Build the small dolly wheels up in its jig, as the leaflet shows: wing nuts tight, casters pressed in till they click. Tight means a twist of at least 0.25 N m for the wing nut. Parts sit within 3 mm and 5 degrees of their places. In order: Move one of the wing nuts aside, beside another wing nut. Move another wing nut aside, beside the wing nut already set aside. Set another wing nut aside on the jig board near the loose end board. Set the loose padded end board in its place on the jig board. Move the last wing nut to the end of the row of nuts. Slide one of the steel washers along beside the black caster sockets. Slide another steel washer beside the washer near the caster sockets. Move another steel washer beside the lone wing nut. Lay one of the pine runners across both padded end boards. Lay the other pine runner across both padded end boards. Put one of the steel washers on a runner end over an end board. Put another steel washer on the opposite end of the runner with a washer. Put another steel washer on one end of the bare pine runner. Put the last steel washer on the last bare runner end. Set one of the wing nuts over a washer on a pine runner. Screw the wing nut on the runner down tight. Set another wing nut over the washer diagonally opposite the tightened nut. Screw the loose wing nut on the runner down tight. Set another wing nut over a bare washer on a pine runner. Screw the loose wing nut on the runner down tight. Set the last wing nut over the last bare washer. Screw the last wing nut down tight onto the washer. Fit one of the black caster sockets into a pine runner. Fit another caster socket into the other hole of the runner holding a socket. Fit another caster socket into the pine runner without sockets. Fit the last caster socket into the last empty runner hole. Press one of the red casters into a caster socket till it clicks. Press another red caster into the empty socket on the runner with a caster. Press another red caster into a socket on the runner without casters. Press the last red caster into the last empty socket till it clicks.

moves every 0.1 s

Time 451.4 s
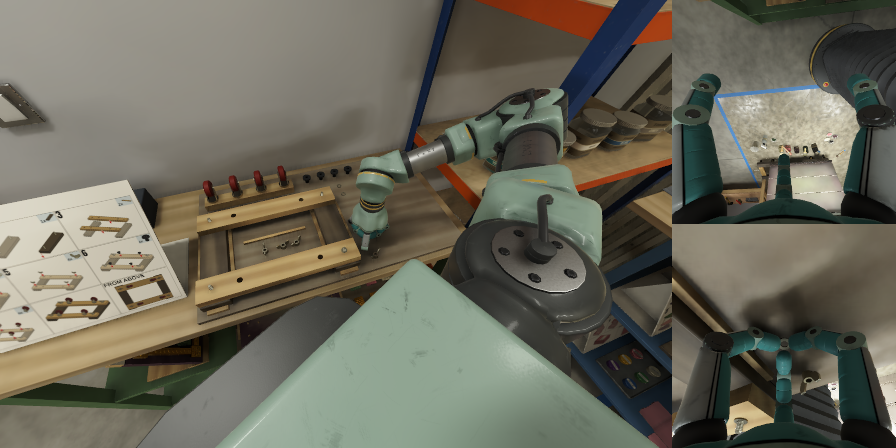C552 R525651347500600500575500433012t500487632i513507632m488507632e588560345 L375583221500600500574500567142t500582647i571459647m429459647e391507154 E458552

Rt500504500i496498500m504498500
Rt500499500i499500500m501500500
Rt500501499i497498498m503498498
Rt500502498i495497497m505497497
hold
Rt500503498
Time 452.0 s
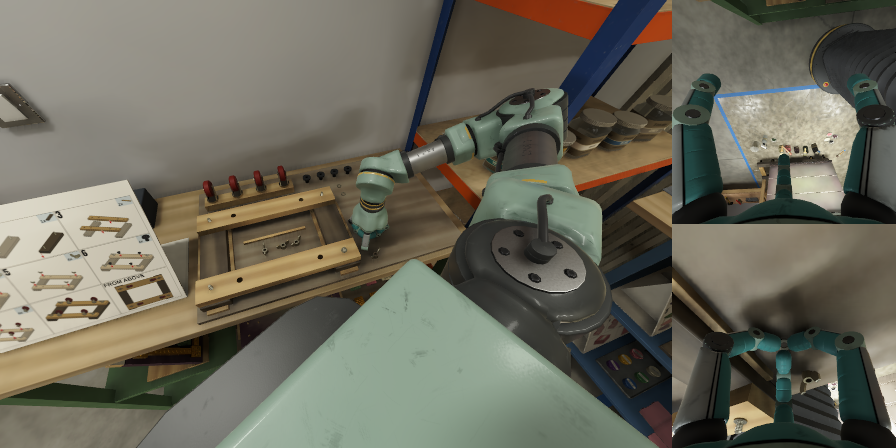C552 R525651347500600500575500433010t500487632i512506632m488506632e588560345 L375583221500600500574500567142t500582647i571459647m429459647e391507154 E458552

hold
hold
R501490499
R499476498
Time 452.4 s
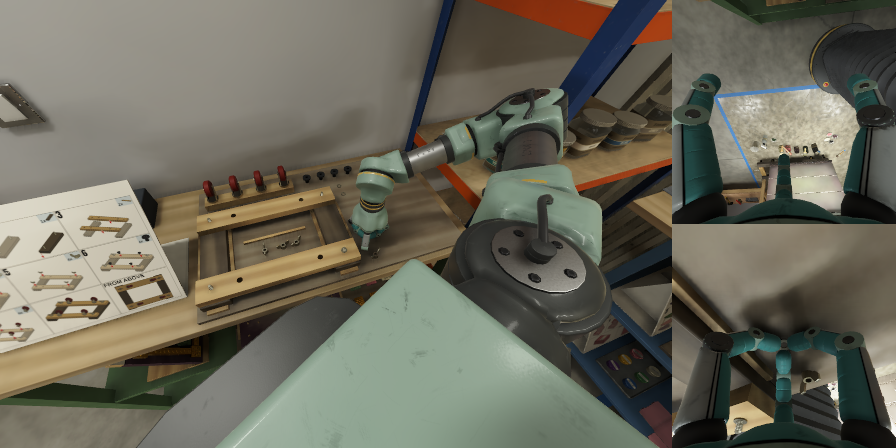C552 R525651347500600500575500433010t500487632i512506632m488506632e588559345 L375583221500600500574500567142t500582647i571459647m429459647e391507154 E458552

R490457495
R480447490
R462449482
R448459475e450486527
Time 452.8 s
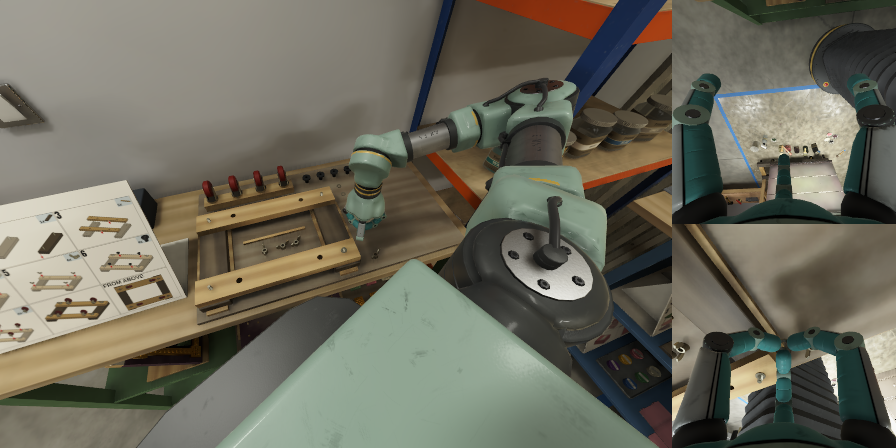C552 R520637345500600500574500433010t500487632i512506633m489506633e586556345 L375583221500600500574500567142t500582647i571459647m429459647e391507154 E458552

R436475470e430490532
R431487468e418494530
R429497467e412500525
R430501466
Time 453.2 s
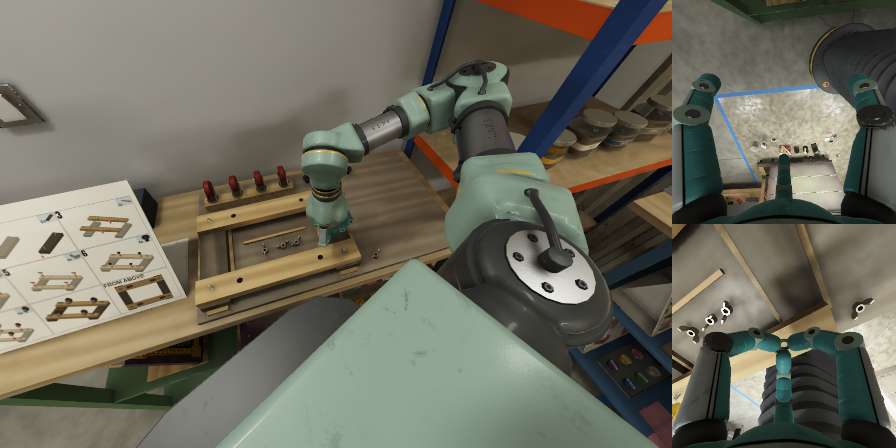C552 R495629334501600500575500433010t500487632i512506633m489506633e560553356 L375583221500600500574500567142t500582647i571459647m429459647e391507154 E458552

R430502466
R430503466
R430503466
R430503466
